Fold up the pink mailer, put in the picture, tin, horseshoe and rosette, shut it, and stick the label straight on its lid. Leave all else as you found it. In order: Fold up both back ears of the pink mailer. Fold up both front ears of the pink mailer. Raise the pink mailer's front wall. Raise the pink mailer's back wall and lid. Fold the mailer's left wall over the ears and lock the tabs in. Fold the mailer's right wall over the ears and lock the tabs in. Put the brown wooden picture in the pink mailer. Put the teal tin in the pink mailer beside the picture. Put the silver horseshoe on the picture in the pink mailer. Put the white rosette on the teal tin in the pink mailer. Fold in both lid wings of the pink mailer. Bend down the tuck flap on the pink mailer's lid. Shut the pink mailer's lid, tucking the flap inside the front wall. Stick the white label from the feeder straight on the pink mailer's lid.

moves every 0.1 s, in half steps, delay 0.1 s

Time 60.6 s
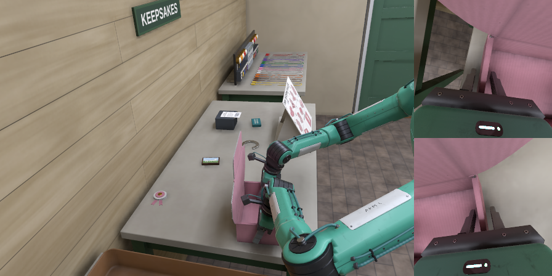C528 R538711516467594507520500598034e634669563 L527713458466594506519500598034e546637364

hold
R506476499499500498500e490486507 L504476498501500497500
R508448499498500494500 L506452499499500494500
R509426501498500490500 L508434499499500492500
R510416502498500490500 L511422495498500490500e490460496
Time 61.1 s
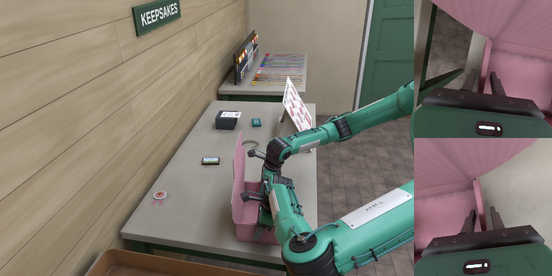C528 R539706516468595506520500598034e633666564 L528708458469595506519500598034e545635363

R512414517498500490500 L513418484498500490500e492454486
R511416537499502492500 L515422470496498491500
R511420567498504496500 L523430442497494493500
R511428593500506500500 L528438417500490496500
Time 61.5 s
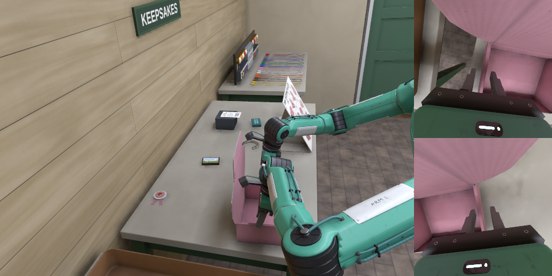C528 R541687520475597505520500598034e629659568 L530690454475597505519500598034e544626359

R510432606501508502500 L531448400501488497500
R509432607501508502500 L534462392498488496500
R509434609501506502500 L533472388498488496500e557470400
R508434612501506502500 L534482386498486496500e567466398
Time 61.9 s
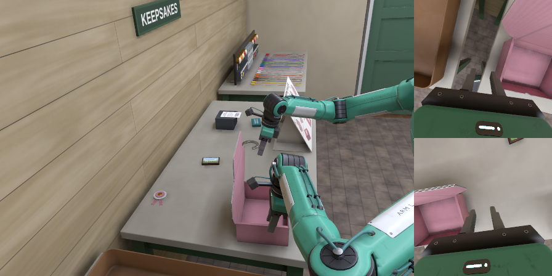C528 R543672542475597506525500597034e634651578 L537679433478598503511500599034e552620339

R510434611501506502500 L538490384498486496500
R509434607501506502500 L539496383498486496500
R509444592501506502500 L537512388498486496500
R507454573503506501500e510466519 L536526396498488496500
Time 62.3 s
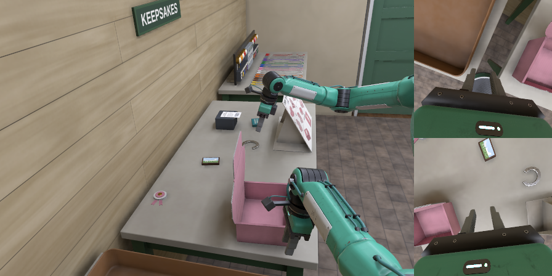C528 R544658566474596507529501596034e641642587 L544676408480598500500500600034e571613316

R505474542e503476512 L532530411500490496500
L525526431501492497500
R500500500500500500500 L514516461499494498500
R500500500
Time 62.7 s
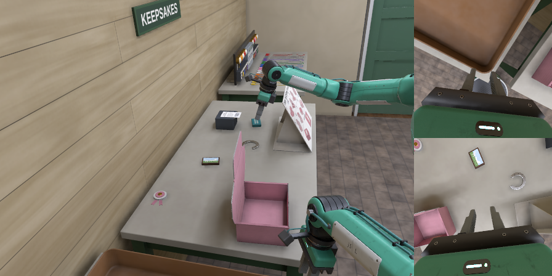C528 R545652576474596509531500595034e642637590 L551683388483598499492499600034e590608302

hold
hold
hold
B502497499
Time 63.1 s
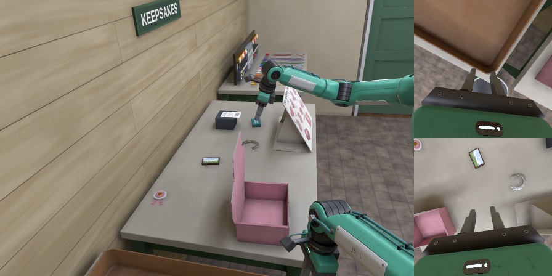C528 R545652576474596509531500595034e642637590 L551683386483599498491500600034e591608302

B504492498
B507486498
B511481496
B514476495
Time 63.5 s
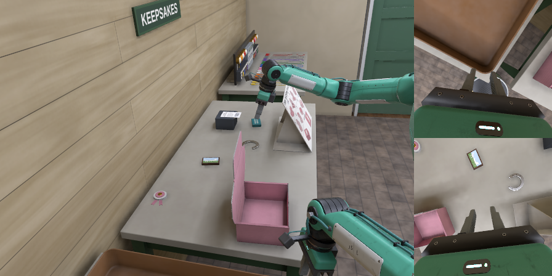C528 R545651579474596509532500595034e643637594 L551683390483599499492500600034e590608306

B516470494
B518465493
B521461492
B524457491
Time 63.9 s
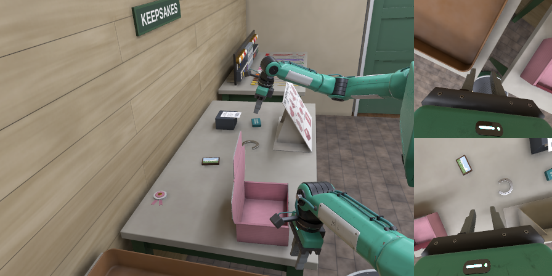C528 R546652597474596509533500594034e644637609 L548683407483599499493500600034e586608322

B526453490
B527449489
B529445489
B531443488
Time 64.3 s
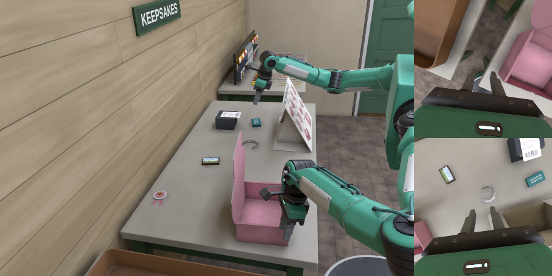C528 R549652624475596510536500593034e647637633 L545683434483599499496500600034e580608348

B531442488
B533439487
B533438487
B534437487
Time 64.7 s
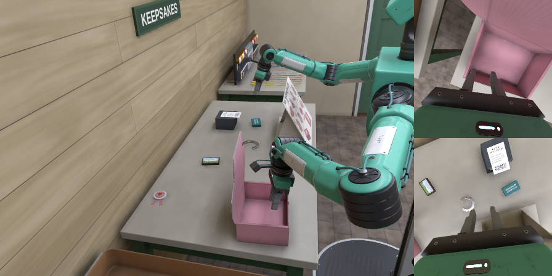C528 R553652658475596511540500592034e652637664 L543683469483599500500500600034e575608381

B534436487
B534436487
B534437487
B533439488
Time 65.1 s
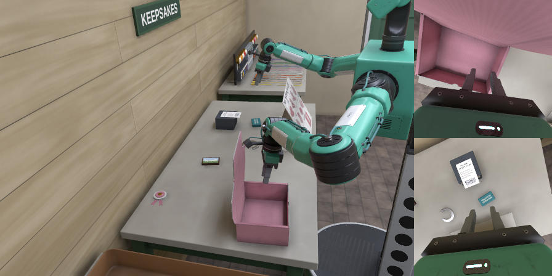C528 R560652695475596512543500590034e658637696 L541683506483599501504500600034e570608417

B531442488
B530444488
B529446489
B527449490
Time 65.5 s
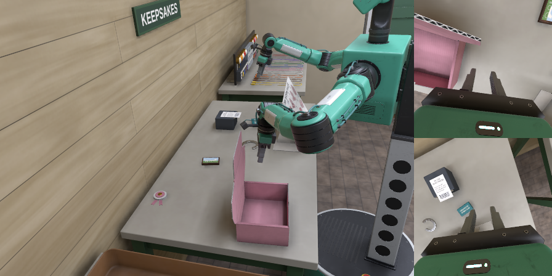C528 R567652729476596513547500588034e666637727 L541683542483599501508500600034e566608451

B525453490
B524456490
B522461492
B519466493
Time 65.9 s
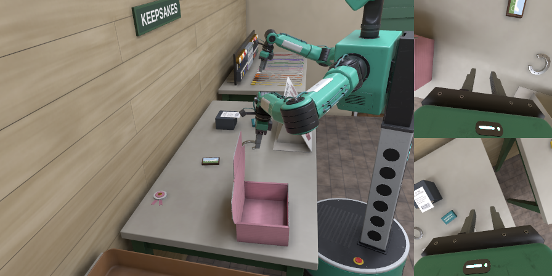C528 R574652757476596514549500587034e672637751 L543683570483599502511500599034e565608479

B516470494
R502496496 B513475495
B510480496
B508486497
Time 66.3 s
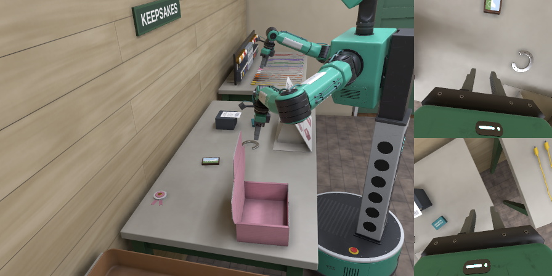C528 R579652774476596514551500586034e677637767 L544683588483599502513500599034e564608497

B505492498
hold
hold
hold
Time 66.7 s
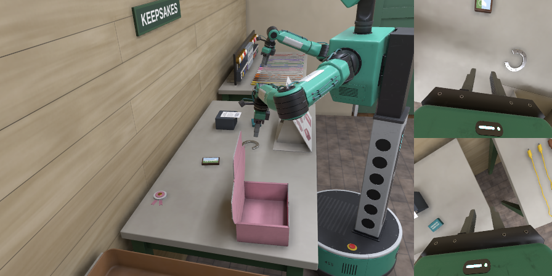C528 R580652780476596514552500586034e679637771 L544683594483599502514500599034e564608502

hold
hold
hold
hold
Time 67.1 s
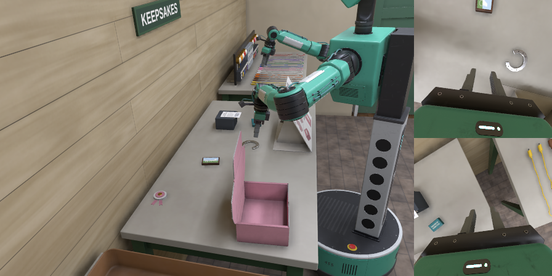C528 R580652779477596514552500586034e678637771 L544683593483599502514500599034e564608502

hold
L476506498500500497540
L449516498498502494540
L428524500499500491540
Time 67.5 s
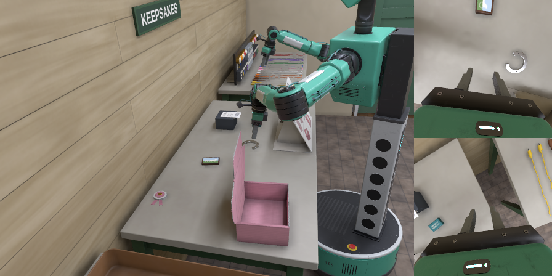C528 R580652779476596514552500586034e678637771 L542684593484599502514500599048e564608502

L412530502500496490500
L403534506499494488500
L399538511499494491500
L399536511500494493500
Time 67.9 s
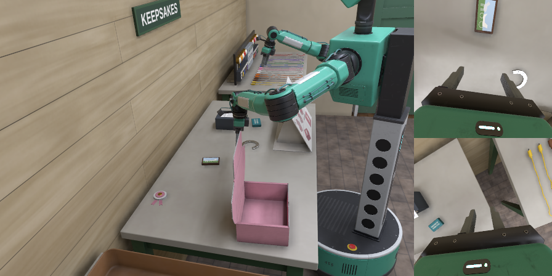C528 R580652779477596514552500586034e678637771 L520692594494600501511500599088e557611508

L400532508498496494500
L404526503499498496500e462520553
L411522500500498497500e466516549
L432514498499498498500e473512542
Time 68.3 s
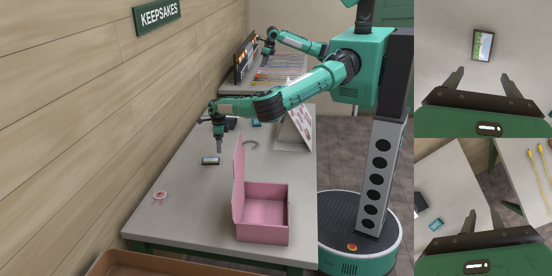C528 R580652779477596514552500586034e678637771 L500699596499600500509500600088e548616519

L452510498
L474504499
L494500499500500500500
hold
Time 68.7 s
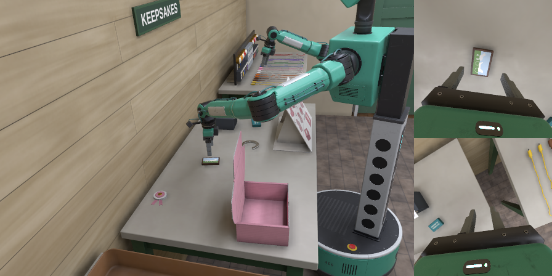C528 R580652779477596514552500586034e679637771 L488702595500600500508500600088e544618526

hold
hold
hold
L499524496
L500550493500498500500
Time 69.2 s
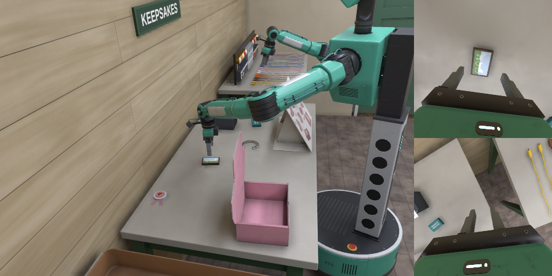C528 R580652779477596514552500586034e679637771 L488702595500600500508500600088e544618526

L501558494
L502552496501498502500
L502542499
L502534499
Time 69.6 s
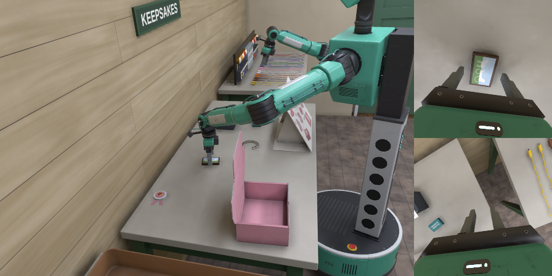C528 R580652779477596514552500586034e679637771 L488715594500600500506500600088e544622528

L503520500
hold
L503504500500500500500
hold
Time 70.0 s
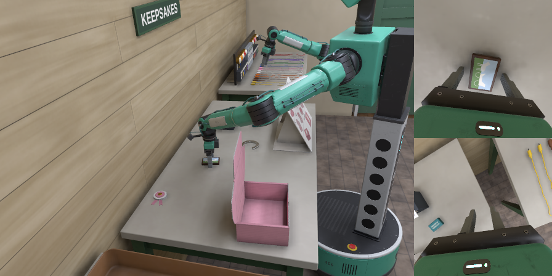C528 R580652779476596514552500586034e679637771 L488718594500600500506500600088e544624529

L503504500500500500466
L503498500
L503494500
hold
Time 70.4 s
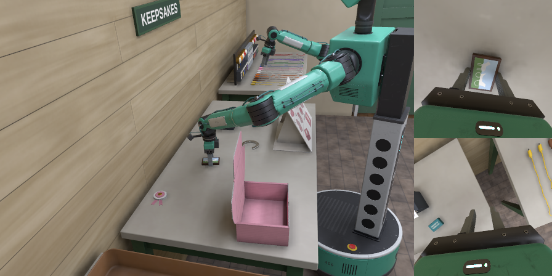C528 R580652779477596514552500586034e678637771 L488718594500600500506500600058e544624529

hold
L502494499
hold
hold
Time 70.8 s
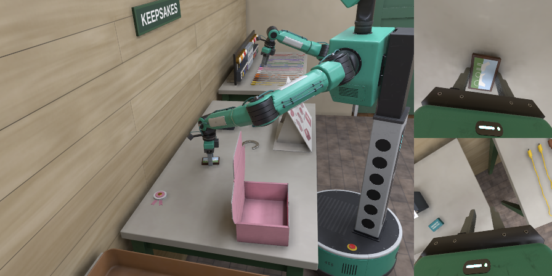C528 R580652779477596514552500586034e679637771 L488717594500600500506500600058e544624529

L501492502
L503474500
L503452500e500478493
L503432500
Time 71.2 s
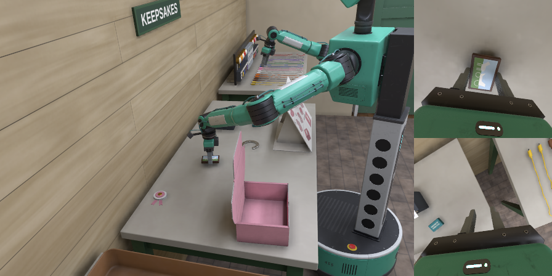C528 R580652779477596514552500586034e679637771 L488715594500600500506500600058e544623528

L502424499
L504450499
hold
hold
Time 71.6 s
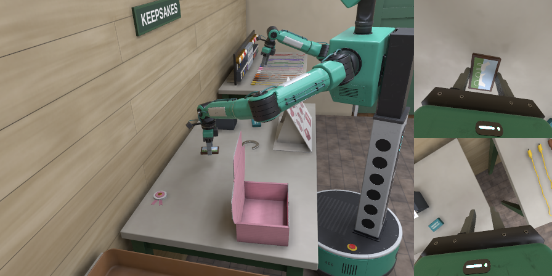C528 R580652779476596514552500586034e678637771 L488702594500600500506500600058e545618525

hold
L526488488
L553476474500502500500
L578468461
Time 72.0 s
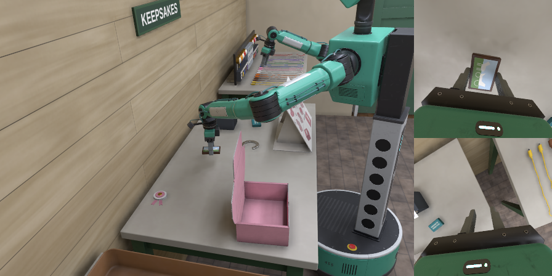C528 R580652779477596514552500586034e678637771 L492701592500600500506500600058e546618523

L593464455500502500500
L598460451500504500500
L602458450
L603460448499502498500
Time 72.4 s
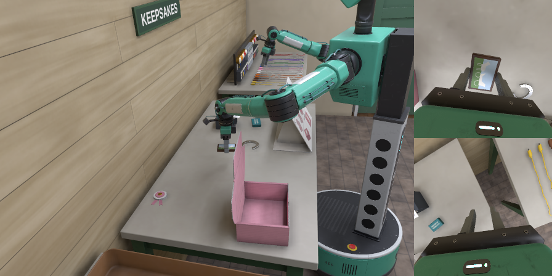C528 R580652779477596514552500586034e678637771 L511693582499600500509500600058e557611508

L604462442499504498500
L597464437500506497500
L592466429500506497500e595462441
L588470421500506500500
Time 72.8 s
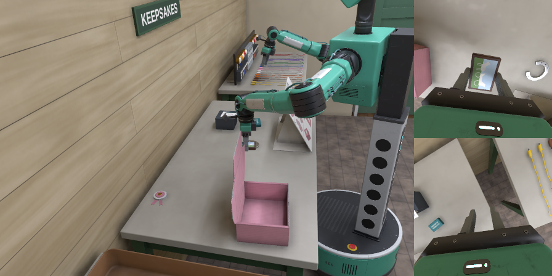C528 R580652779477596514552500586034e678637771 L533685569500600500512500599058e575602494

L585472416500506500500
L575476406499506498500e622454461
L559482398499506498500e622458471
L539492390e611462483
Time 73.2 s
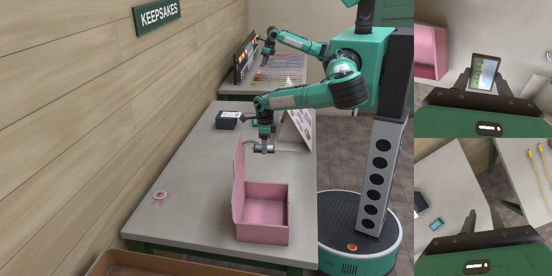C528 R580652779476596514552500586034e678637771 L550680549500600500516500599058e602592483

L521498383500504500500e599468493
L509500383500504500500e576476499
L503504382e560484501
L490510384500502500500e536494501
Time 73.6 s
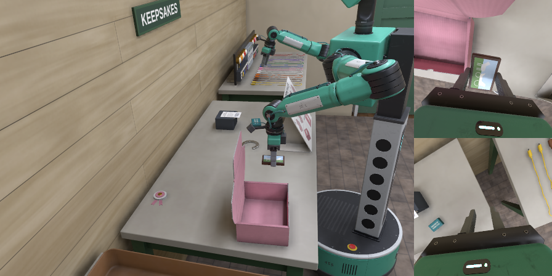C528 R580652779476596514552500586034e678637771 L554680523500600501519499598058e625585480

L477514386e510504500
L465518390e490514497
L457522393e475522496
L456522398e470520497
